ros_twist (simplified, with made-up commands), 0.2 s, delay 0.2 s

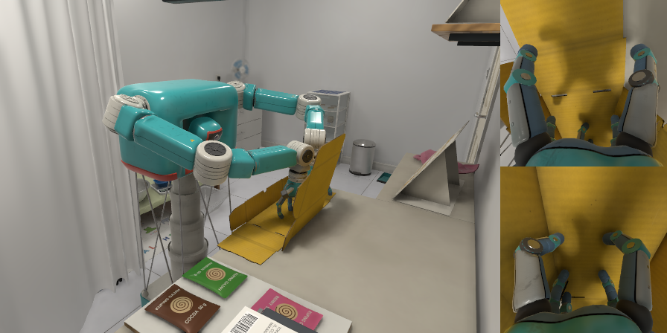R 477 20 815, 0 0 -100, -71 71 0, 75, tips 0 -45 123, 44 0 123, 0 44 123, -44 0 123. L 462 155 836, -6 8 -99, 83 55 0, 126, tips 0 81 118, 81 0 119, 0 -81 118, -79 0 119. Base. Camera 857 -855 1327, -51 79 -34, 84 55 2

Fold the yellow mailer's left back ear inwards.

right_twist: {linear: {x: 0.000, y: 0.000, z: 0.000}, angular: {x: 0.00, y: 0.00, z: 0.00}}
right_gripper: {position: 0.075}
right_thumb: {thumb_x: 0.000, thumb_y: 0.000, thumb_z: 0.000}
right_index: {index_x: 0.000, index_y: 0.000, index_z: 0.000}
right_middle: {middle_x: 0.000, middle_y: 0.000, middle_z: 0.000}
right_ring: {ring_x: 0.000, ring_y: 0.000, ring_z: 0.000}
left_twist: {linear: {x: 0.003, y: -0.001, z: -0.001}, angular: {x: 0.00, y: 0.00, z: 0.00}}
left_gripper: {position: 0.126}
left_thumb: {thumb_x: 0.000, thumb_y: 0.000, thumb_z: 0.000}
left_index: {index_x: 0.000, index_y: 0.000, index_z: 0.000}
left_middle: {middle_x: 0.000, middle_y: 0.000, middle_z: 0.000}
left_ring: {ring_x: -0.013, ring_y: 0.000, ring_z: -0.007}
cmd_vel: {linear: {x: 0.000, y: 0.000}, angular: {z: 0.00}}
